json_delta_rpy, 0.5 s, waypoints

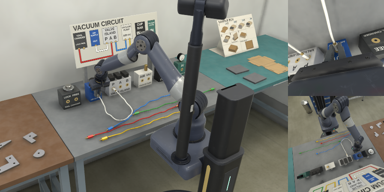R 626 226 919, 35 0 -94, 1 100 0, 15. Base. Camera -819 902 1867, 70 -49 -52, -56 -83 4

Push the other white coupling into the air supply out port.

{"arm": {"position": {"x": 14.3, "y": 0.2, "z": 1.1}, "rotation": {"roll": 0.0, "pitch": -0.7, "yaw": 0.0}, "grip": 0.00}, "base": {"forward": -0.3, "left": 0.0, "turn_left": 0.0}}
